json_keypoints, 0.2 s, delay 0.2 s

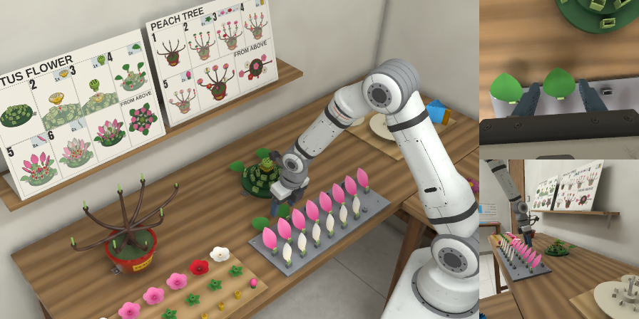R 555 -91 47, 19 -7 -98, -33 -94 0, 60. Camera 59 990 1188, 40 -67 -63, -86 -52 1
{"arm": {"points": [532.6, -83.0, 164.2, 568.5, -53.6, 46.5, 542.3, -129.3, 46.8]}}

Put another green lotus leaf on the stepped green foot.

{"arm": {"points": [534.4, -84.0, 154.1, 570.4, -54.5, 36.5, 544.2, -130.2, 36.8]}}
